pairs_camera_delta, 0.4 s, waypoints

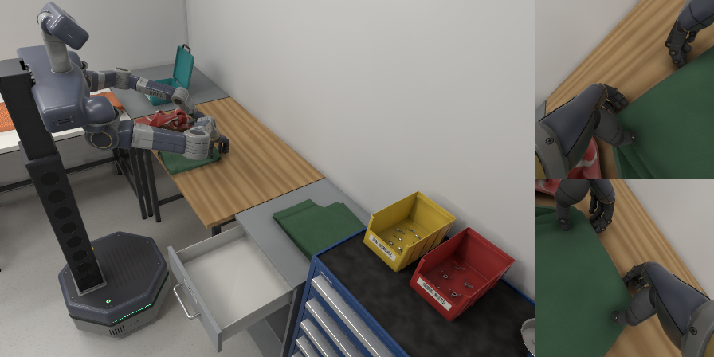R -252 -125 1764, -16 79 59, 48 -46 75, 63, tips 15 7 124, 21 84 125, 4 87 125, -13 84 122, -27 82 111. L -339 -228 1879, -15 82 56, -89 14 -43, 56, tips 15 -11 124, 21 -81 125, 4 -83 125, -13 -80 121, -27 -81 110. Base. Camera 1857, 8 -77 -63

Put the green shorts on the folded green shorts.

R: position x=-3 y=+5 z=-2 rotation rx=-0.9 ry=-0.5 rz=+0.5 grip=-47 thumb thumb_x=+2 thumb_y=+31 thumb_z=-5 index index_x=+0 index_y=-18 index_z=-2 middle middle_x=+0 middle_y=-14 middle_z=-1 ring ring_x=+0 ring_y=-10 ring_z=+0 little little_x=+0 little_y=-8 little_z=-2 | L: position x=-4 y=+3 z=-1 rotation rx=-0.8 ry=-0.5 rz=+0.5 grip=-40 thumb thumb_x=+1 thumb_y=-19 thumb_z=-3 index index_x=+0 index_y=+12 index_z=-1 middle middle_x=+0 middle_y=+10 middle_z=-1 ring ring_x=+0 ring_y=+5 ring_z=+0 little little_x=+0 little_y=+5 little_z=-1 | base forward=+0 left=+0 turn_left=+0.0
